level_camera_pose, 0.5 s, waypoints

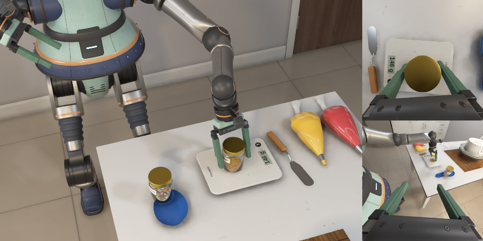R -401 870 1188, 83 55 -11, -12 -2 -99, 80. L 114 1127 1002, 14 94 -32, -90 -1 -43, 80. Camera 1182, -3 69 72, 100 4 0
R400718547583555489488498401080 L528782500514594468410499457080

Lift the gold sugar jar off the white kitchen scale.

L528782500515594468410499457035
